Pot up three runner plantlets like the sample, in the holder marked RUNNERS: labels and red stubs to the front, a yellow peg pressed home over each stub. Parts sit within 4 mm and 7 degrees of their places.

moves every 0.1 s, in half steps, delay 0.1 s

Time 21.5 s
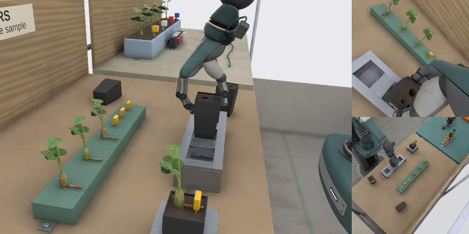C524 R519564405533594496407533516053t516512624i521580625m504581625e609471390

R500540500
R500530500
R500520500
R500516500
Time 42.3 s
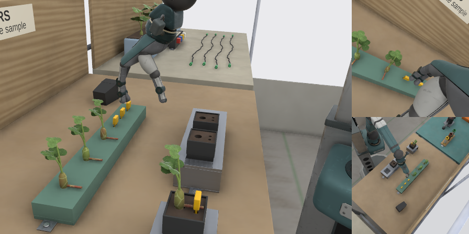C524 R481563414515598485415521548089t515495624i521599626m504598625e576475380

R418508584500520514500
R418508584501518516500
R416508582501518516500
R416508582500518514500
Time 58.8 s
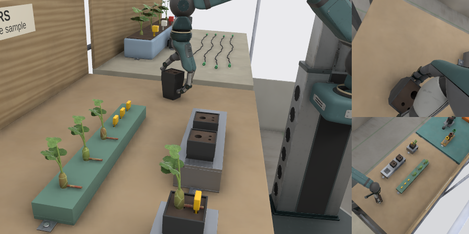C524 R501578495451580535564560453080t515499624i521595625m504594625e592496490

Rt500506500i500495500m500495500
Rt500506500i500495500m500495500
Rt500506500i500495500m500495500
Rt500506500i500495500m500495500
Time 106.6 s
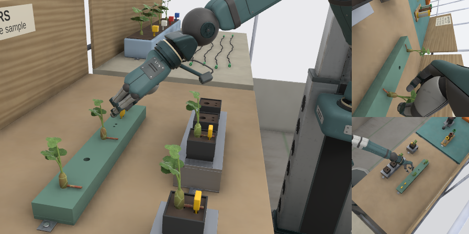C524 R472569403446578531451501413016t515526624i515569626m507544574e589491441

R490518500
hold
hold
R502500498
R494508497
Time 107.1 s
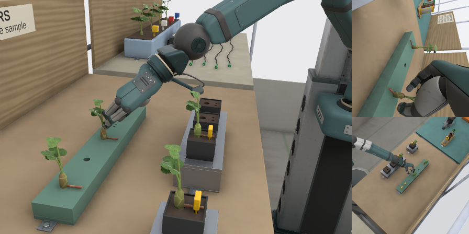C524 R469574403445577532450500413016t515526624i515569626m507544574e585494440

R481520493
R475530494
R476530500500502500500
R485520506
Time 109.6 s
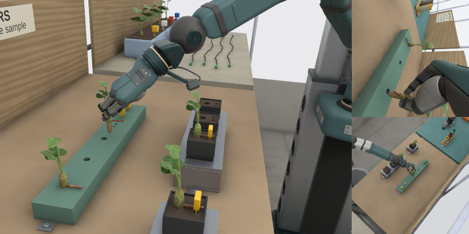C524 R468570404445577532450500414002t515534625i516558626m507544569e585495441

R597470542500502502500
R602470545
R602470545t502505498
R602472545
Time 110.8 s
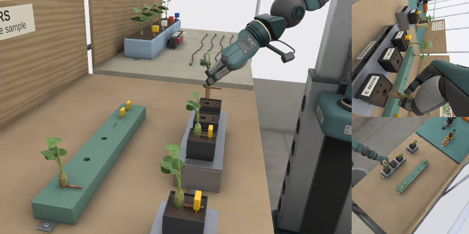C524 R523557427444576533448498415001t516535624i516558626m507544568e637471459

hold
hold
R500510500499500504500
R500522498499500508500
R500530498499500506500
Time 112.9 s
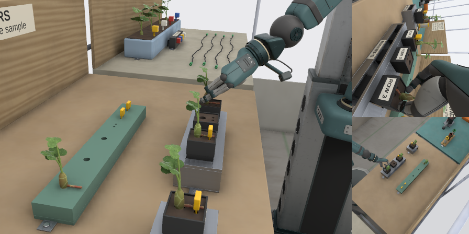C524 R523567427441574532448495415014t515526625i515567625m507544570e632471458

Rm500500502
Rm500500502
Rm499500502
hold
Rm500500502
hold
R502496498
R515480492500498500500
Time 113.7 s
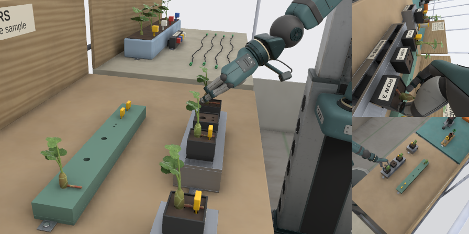C524 R523567427441574532448495415015t515526625i516568626m506544574e632471458

R529458486500494500500
R531436487500494500500
R519422485500496498500
R488418472500496498500
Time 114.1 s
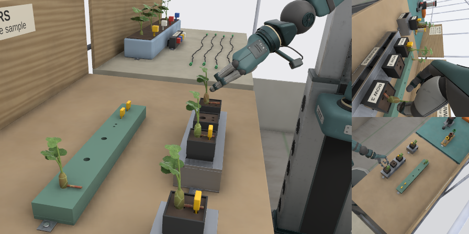C524 R528556424439574530451495413015t515526625i516568626m506544574e641471461

R458422457500494498500
R433448439500492498500
R419474424500492498500
R412492417500492498500
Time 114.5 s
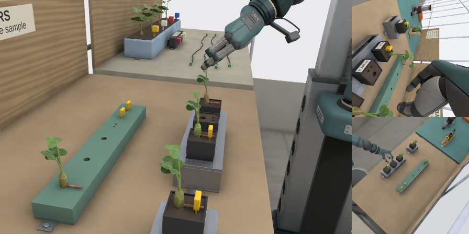C524 R518542414439575527455496411015t515526625i516568626m506544574e638471460

R412500415500492498500
R415502413500492500500
R415500413500492500500
R413500413500494500500
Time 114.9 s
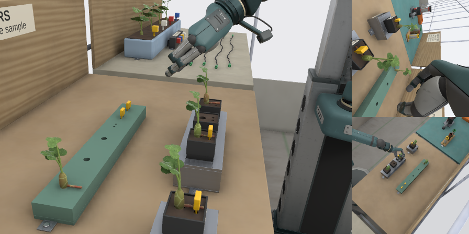C524 R499542396440576525460498408015t515526625i516568626m506544574e618475449

R413502413500494498500
R412502415500494498500
R412502415500494500500
R414514415
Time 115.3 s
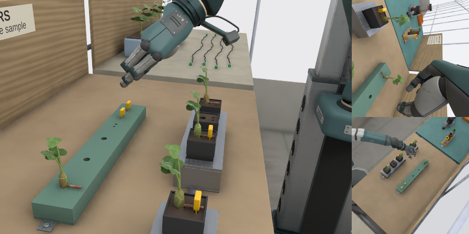C524 R480542378441577523464500407015t515526625i516568626m506544574e598486437

R418530418500496500500
R432562434500496500500
R449590451
R472602471
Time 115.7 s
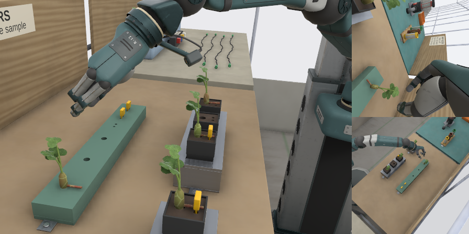C524 R465549363441578522466501406015t515526625i516568626m506544574e579509425

R490604488
R498586498
R500564498
R500534498
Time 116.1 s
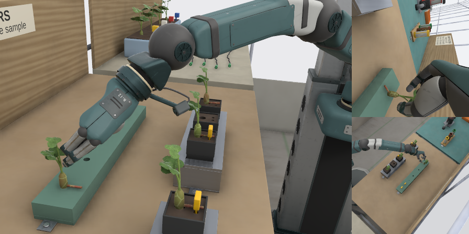C524 R461571360440578521467500406015t515526625i516568626m506544574e575518422

hold
hold
hold
R489512494
R478526488
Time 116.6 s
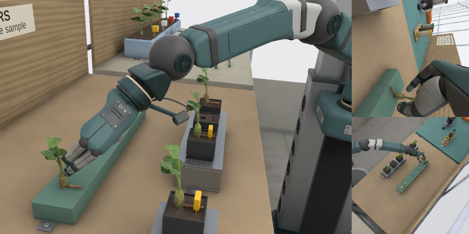C524 R461574360440577521467500406015t515526625i516568626m506544574e575519422

R473534494
R478526500500502500500
R489514502
hold
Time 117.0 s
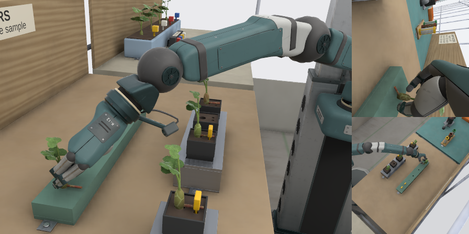C524 R456580358441578521466500406015t515526625i516568626m506544574e571530420

R500500500
hold
Rt500506500i500495500
hold
Rt500505500i500495500
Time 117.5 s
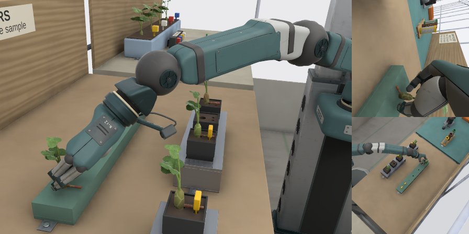C524 R456581358441578521466500406013t515527625i516567626m506544574e570531420

Rt500505500i500494500
Rt500505500i500494500
Rt500505500i501494500
Rt500502499i501497499
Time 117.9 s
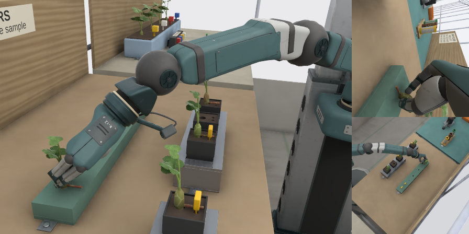C524 R456581358441578521466500406003t515534625i515560626m506544574e570531420

Rt500504498i501495498m500500498
R500498500m500500497
R500478500m500500497
R500458500m500500497
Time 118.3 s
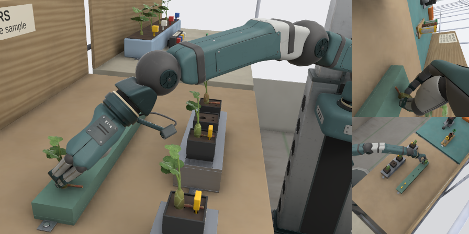C524 R456580358441578521466500406002t516534624i516559626m506544573e570531420

R504448503
R507446505m500500497
R520434515
R534422526
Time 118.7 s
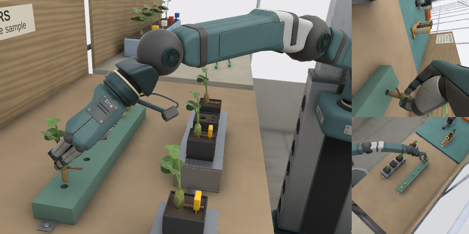C524 R457570359441578521466500406002t515535624i516559625m507544569e571527420

R549410536
R558412544500500500500
R570426554500502500500
R583446562500502500500
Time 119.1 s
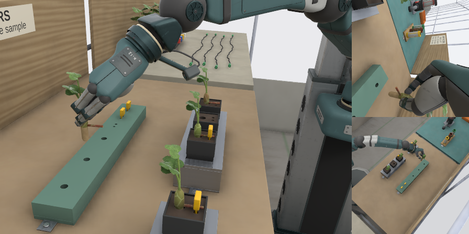C524 R466552366440577522466500406002t515535624i516558625m507544568e582505427

R590470567
R594486572502502500500
R593498574
R593504574500504500500
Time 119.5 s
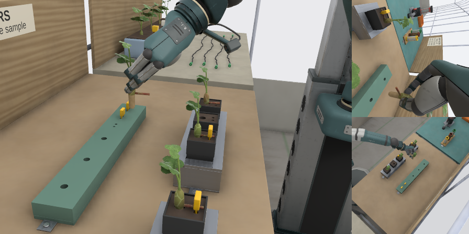C524 R485544380439576522465499406002t515535624i516558625m507544568e600484438

R594512572
R592520572502504500500
R584534566
R574546557
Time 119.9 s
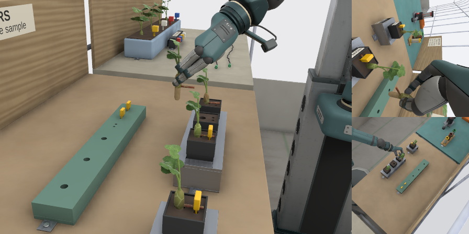C524 R506546396438575523463498407002t515535624i516558625m507544568e620474450

R552552541500504498500
R530546527t502504499i500497499
R512528512
hold
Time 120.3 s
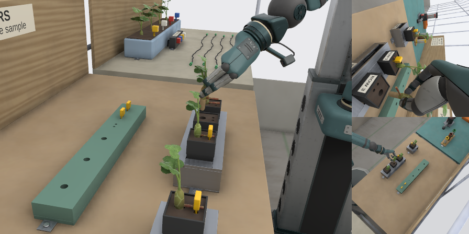C524 R518556405439575524461498408002t515535624i516558625m507544568e628472454

hold
hold
hold
R498478514502500502500
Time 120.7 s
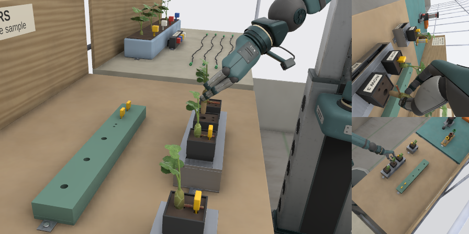C524 R518557405439575525461499408002t516535624i516558625m507544568e628472454

R494454527503502505500
R491430541505504507500
R490418549507504507500
R490422547507504507500
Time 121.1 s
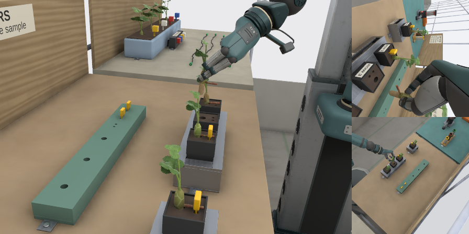C524 R517546412437572528460500408002t517535624i516558625m507544568e633471457

R491436541505504507500t499504499
R494464525
hold
hold
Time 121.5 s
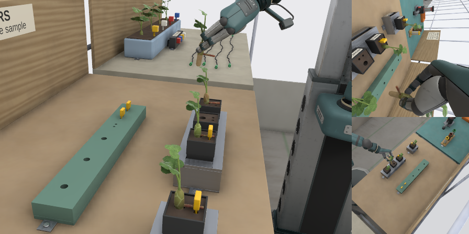C524 R516535418435569531458501409002t515535624i516559625m507544568e639471460

hold
hold
hold
B504500499
B517500497
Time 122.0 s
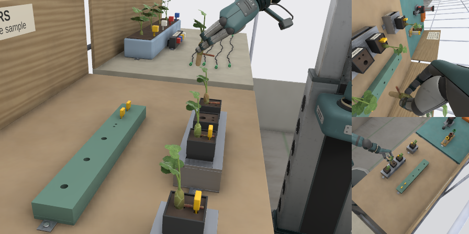C524 R516535419435569531458501409001t515535624i516559625m507544568e639471460

B533500493
B544500490
B547499489
B541499491
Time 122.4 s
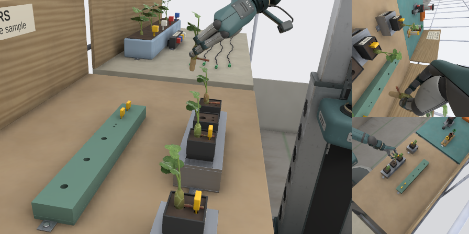C524 R511535406435569532456501410001t515535624i516559625m507544568e635471448

B527500495
hold
hold
hold
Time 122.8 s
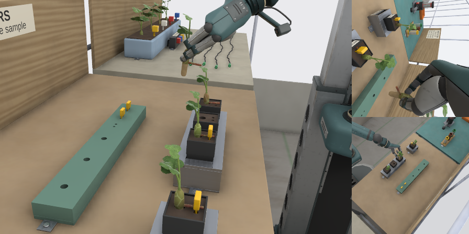C524 R507535399436569533455501411001t515535624i516559625m507544568e632471436

hold
hold
Rt501503499
hold
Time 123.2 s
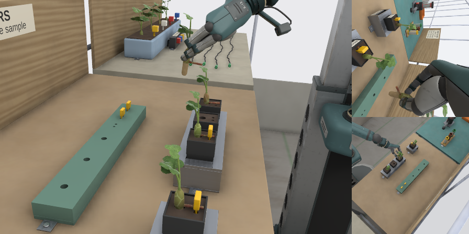C524 R507535400436569533455501411001t515535624i516559625m507544568e632471437

hold
hold
R513524506
R528552513498502502500
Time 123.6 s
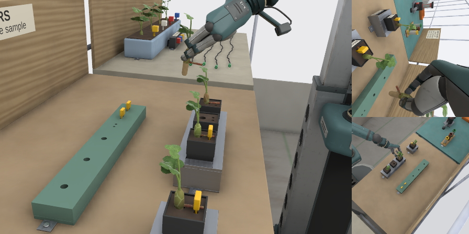C524 R508535400436569533455501411002t516535624i516558625m507544568e632471437

R542574519496504501500
R547584522496504501500
R538578518496504501500
R522562512
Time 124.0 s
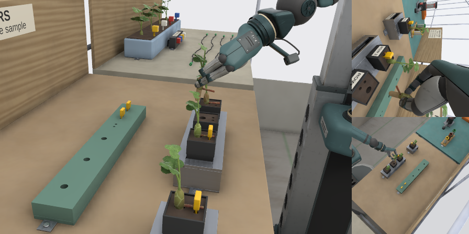C524 R517552404436569533453498412002t516535624i516558625m507544568e635471438

R509536506
hold
hold
hold
R509484481501496496500
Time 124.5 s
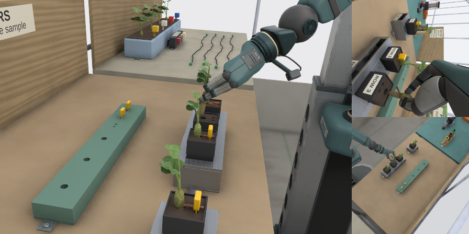C524 R519558405436569533452497412002t516535624i516558625m507544568e633471437

R519468460502490490500
R524460449502488488500
R522460449502488488500
R514476466501492492500
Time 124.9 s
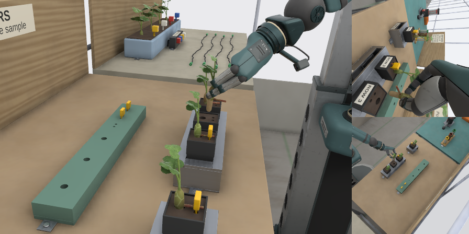C524 R522552398438572530457501410002t516535624i516558625m507544568e637471439

hold
R501500496
hold
hold
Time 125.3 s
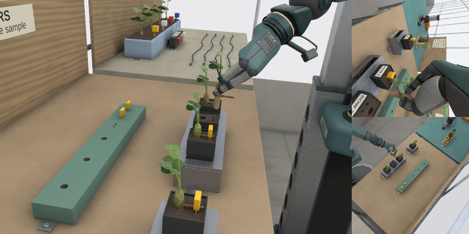C524 R524550394440574528460503408002t516535624i516558625m507544568e638471439

hold
B496500501
B483500504
B467500509
B455499514
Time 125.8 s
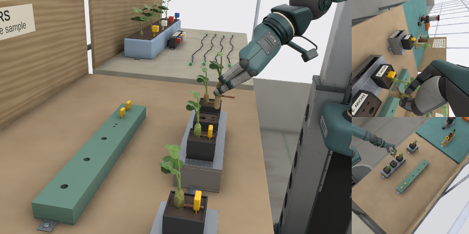C524 R524550395440574529460503408002t516535624i516558625m507544568e638471442

B453499516
B460499512
B474500507
B490500502
